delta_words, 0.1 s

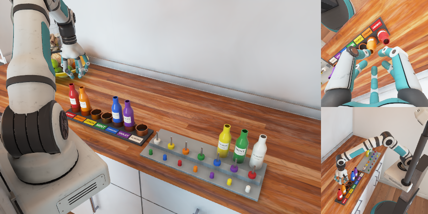R -395 541 1070, 0 100 0, 47 0 88, 40, tips 0 -28 147, 27 -8 146, 16 23 146, -16 22 147, -26 -9 147. Base. Camera 774, -1 57 82, 100 1 0

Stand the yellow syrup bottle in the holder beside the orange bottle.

R right 49 down 1 near 23 tipaway 0 open 1i500500499m500501500r500500499l500500500 B500500500
